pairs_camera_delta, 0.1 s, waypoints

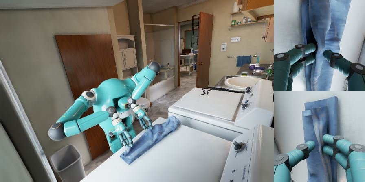R -40 326 757, 53 82 -20, -45 47 76, 13, tips 0 -16 145, 12 14 146, -12 14 147. L 91 262 887, 55 80 -23, 42 -50 -76, 13, tips 0 16 145, 12 -14 146, -12 -14 147. Base. Camera 598, -11 -94 -34

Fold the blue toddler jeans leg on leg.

R: position x=+0 y=-1 z=-1 rotation rx=-0.4 ry=+0.2 rz=-0.3 grip=+12 thumb thumb_x=+0 thumb_y=-5 thumb_z=+0 index index_x=+0 index_y=+7 index_z=+0 middle middle_x=+0 middle_y=+7 middle_z=+0 | L: position x=+0 y=-1 z=+0 rotation rx=-0.5 ry=+0.2 rz=-0.4 grip=+12 thumb thumb_x=+0 thumb_y=+6 thumb_z=-1 index index_x=+0 index_y=-5 index_z=+0 middle middle_x=+0 middle_y=-6 middle_z=+0 | base forward=+0 left=+0 turn_left=+0.0
